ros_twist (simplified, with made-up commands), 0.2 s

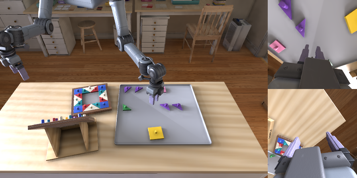R 581 -50 210, 0 0 -100, -16 -99 0, 94. L 308 630 62, 0 0 -100, 97 -26 1, 27. Camera 952 838 788, -64 -34 -69, -45 89 -1

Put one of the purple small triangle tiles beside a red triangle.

right_twist: {linear: {x: 0.000, y: 0.000, z: 0.000}, angular: {x: 0.00, y: 0.00, z: 0.00}}
right_gripper: {position: 0.094}
left_twist: {linear: {x: -0.092, y: 0.166, z: -0.027}, angular: {x: 0.02, y: 0.02, z: 0.42}}
left_gripper: {position: 0.027}
